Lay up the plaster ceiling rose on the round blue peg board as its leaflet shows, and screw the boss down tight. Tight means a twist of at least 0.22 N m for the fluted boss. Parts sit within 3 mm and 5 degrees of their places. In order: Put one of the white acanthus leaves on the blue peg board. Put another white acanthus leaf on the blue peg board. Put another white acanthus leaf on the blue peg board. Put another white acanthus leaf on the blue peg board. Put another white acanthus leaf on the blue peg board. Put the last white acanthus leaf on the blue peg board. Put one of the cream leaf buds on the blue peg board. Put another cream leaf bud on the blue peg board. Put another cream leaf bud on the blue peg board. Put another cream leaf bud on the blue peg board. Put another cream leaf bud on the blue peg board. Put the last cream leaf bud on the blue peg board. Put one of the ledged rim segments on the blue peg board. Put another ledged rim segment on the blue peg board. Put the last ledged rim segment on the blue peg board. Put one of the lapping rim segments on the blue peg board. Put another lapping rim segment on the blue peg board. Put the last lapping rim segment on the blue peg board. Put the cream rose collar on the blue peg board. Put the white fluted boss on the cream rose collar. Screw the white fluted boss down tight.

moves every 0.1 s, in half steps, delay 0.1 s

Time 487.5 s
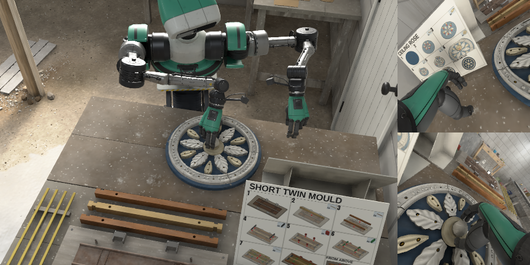C548 R517815525501600499465500406049t515515624i524579625m507579625r490540566l479539560e441754552 L590804531500600500495500600049t515486625i524421625m506421625r490460566l479460559e618774633

Rt500505500i500495500m500495500
Rm500495500
Rt500504500i500495500m500495500
Rt500504500i500496500m500495500
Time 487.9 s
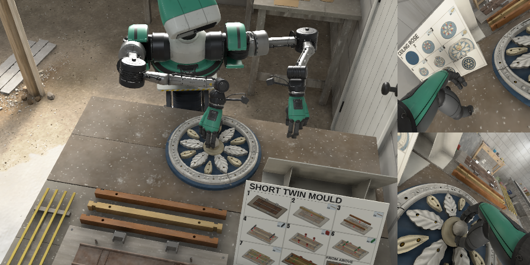C548 R517815525501600499465500406039t515519624i524574625m507574625r490540566l479539560e441754552 L590804531500600500495500600049t515486625i524421625m506421625r490460566l479460559e618774633

Rt500504500i500496500m500495500
Rt500504500i500496500m500495500
Rt500499500i500495500m500500499
Rt501511498i500496499m500494498r500501499l500500499
Rt502523494i499491498m499489496r500500497l501500497
Rt502525493i499490497m499488496
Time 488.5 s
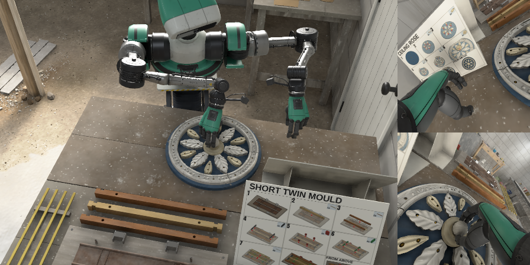C548 R517815525501600499464500407033t515522625i524569626m507570625r490540565l479539559e441754552 L590804531500600500495500600049t515486625i524421625m506421625r490460566l479460559e618774633

Rt501522494i499491498r500500497l501501497
Ri498489497m500488496r500500497l501500497
Rt501522493r500500497l500500498
Rt501523493r500500497l500500498
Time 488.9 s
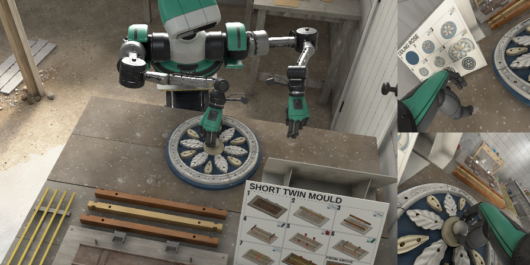C548 R517815525501600499464500407030t515524624i524569625m506569625r490540561l479540556e441754552 L590804531500600500495500600049t515486625i524421625m506421625r490460566l479460559e618774633

hold
R500498500500520500500t502524493m500487496r500501498l500501498
R498500499500554500500
R500500500500582500500e565534502
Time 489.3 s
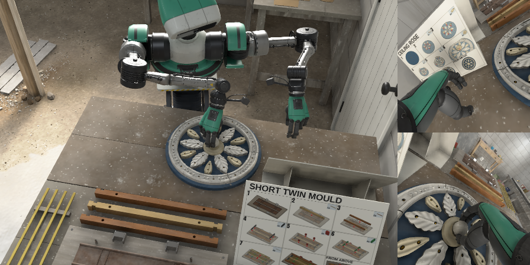C548 R518815525501600500450500413029t512524624i524569625m507569625r491541558l479540553e445755552 L590804531500600500495500600049t515486625i524421625m506421625r490460566l479460559e618774633

R497500500500594500500t506527492i498488497m499486495r499501498l500501499
R496500502500578500500t511529490i498487496m498483493
R494498505502542501500t517530490m498481493l500501499
R499498502500514500500t518529490i497487496m499484493r500502499l500501499
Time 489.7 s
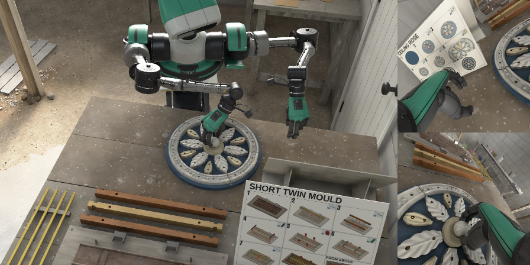C548 R517816525501600499416501446026t505527623i525567625m506567625r490541556l478541552e454761553 L590804531500600500495500600049t515486625i524421625m506421625r490460566l479460559e618774633

Rt518529490i496486496m499486494
hold
R498496499499506502500t519529490i496485495
R500496500499526502500t520529490e520492509
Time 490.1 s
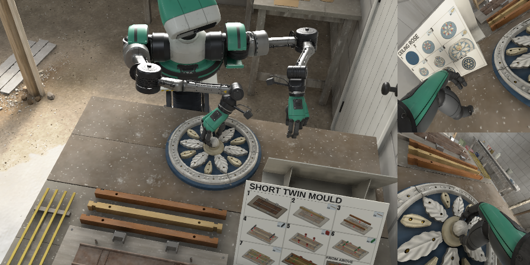C548 R517816525501600500415501447025t506527623i525568625m505567625r490543556l478542551e455761553 L590804531500600500495500600049t515486625i524421625m506421625r490460566l479460559e618774633

R500496500500548500500e537482517
R501496498500560500500t522529489i497484495e543478523
R502496497500560500500e544480524
R503496495499540502500t525529489i496483494
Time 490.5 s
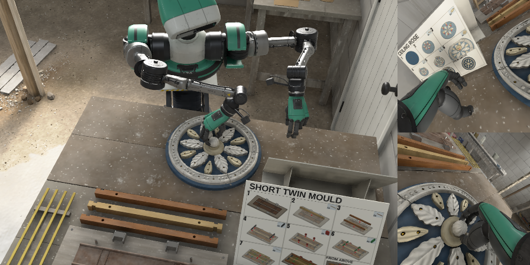C548 R517816526501600500403501474023t505529622i525569625m505564624r490543556l478542551e460759555 L590804531500600500495500600049t515486625i524421625m506421625r490460566l479460559e618774633

R504496491497520500500t511525491i498486496
hold
hold
hold
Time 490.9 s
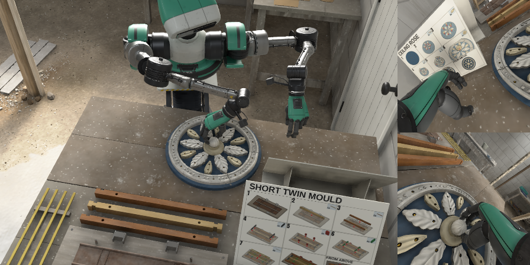C548 R517816526500600500401500486019t504532622i524569625m505563623r490543556l478542551e464758557 L590804531500600500495500600049t515486625i524421625m506421625r490460566l479460559e618774634

R503496490498498499500t507512497i499492498m501495498
R503496490498494499500t501500500i499500500m500499500
R503496490498492499500t500499500i500501500m500501500
R501494491t501498500i500501500m500501500
R500492493t502498500i500501500m500501500
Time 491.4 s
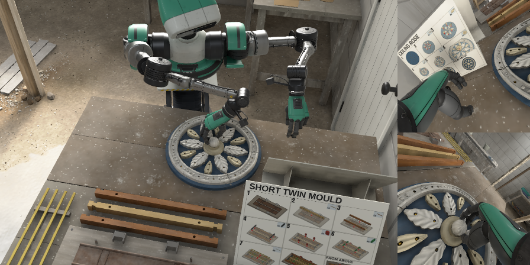C548 R517816526501600499401501484023t502530622i524571626m505565624r490543556l478542551e464757557 L590804531500600500495500600049t515486625i524421625m506421625r490460566l479460559e618774633

R501488496500502500500t502498500i500502500m500501499
R497476498500504500500t507490502i500508500m501508500r500498504l501498502e501482506
R493462503500504500500t511482502i500513500m502516500r500499504l500499503e499466512
R476448510500496500500t510485502i500509500m502514501r500498507l501498506e477454505
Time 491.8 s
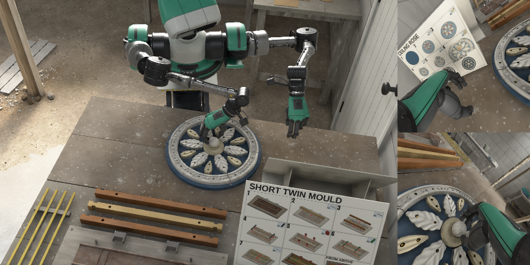C548 R517812525501600499401501485037t506522623i524577626m505572624r490542558l478541552e463754558 L590804531500600500495500600049t515486625i524421625m506421625r490460566l479460559e618774633

R459436520500488500500t506493501i500503500m501507501l500499504e449442503
R438432529503478500500r500500503e420440499
R421430535503472500500r500500502l500500502e403424512
R411440539502468501500r500500502e396412532
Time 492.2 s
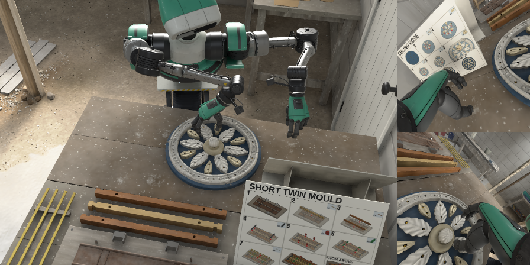C548 R510801529501600499403501477056t514511624i524583626m506582625r490541563l478540557e454745559 L590804531499600500495500600049t515486625i524421625m506421625r490460566l479460559e618774633

R407444542502468501500t501500500e398406550
R415454540502470501500r500500502l500500501e404430549
R426462535502472501500
R445472525502478501500
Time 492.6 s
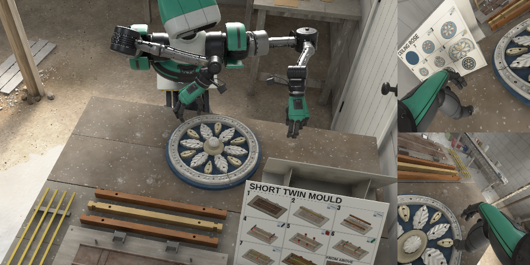C548 R491790538502600499411501454056t515512624i524582626m506582625r490541566l478540559e429727568 L590804531499600500495500600049t515486625i524421625m506421625r490460566l479460559e618774633

R462476515502486501500l501500501
R481486509
R492494504
hold
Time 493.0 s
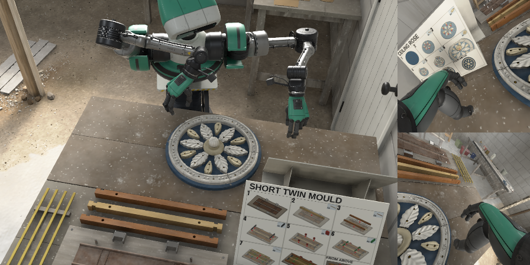C548 R484786541502600500415501447056t515512624i524582626m506582625r490541566l479539560e423726570 L590804531500600500495500600049t515486625i524421625m506421625r490460566l479460559e618774633

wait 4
R500500500
hold
R500500500500498500500
R500500500
hold
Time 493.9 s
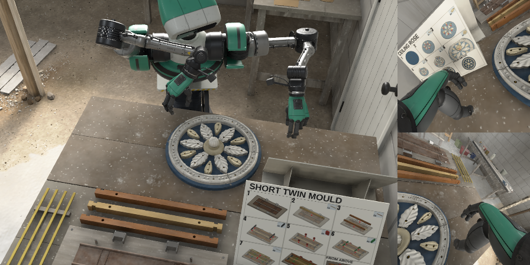C548 R484786541501600500415501447056t515512624i524582626m506582625r490541566l479540560e423726570 L590804531500600500495500600049t515486625i524421625m506421625r490460566l479460559e618774633

hold
hold
hold
hold
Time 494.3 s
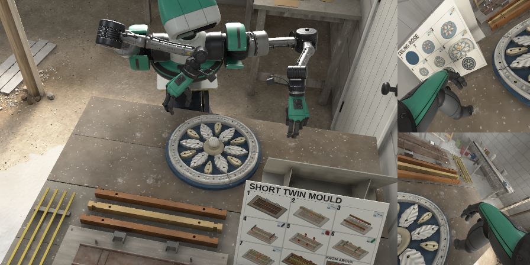C548 R484786541501600500416501446056t515512624i524582626m506582625r490541566l479540560e423726570 L590804531500600500495500600049t515486625i524421625m506421625r490460566l479460559e618774633

hold
hold
hold
hold
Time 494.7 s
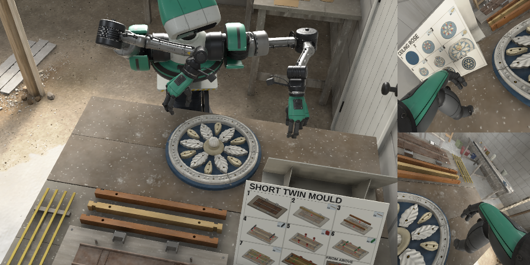C548 R484786541501600500416501446056t515512624i524582626m506582625r490541566l479540560e423726570 L590804531500600500495500600049t515486625i524421625m506421625r490460566l479460559e618774633

done
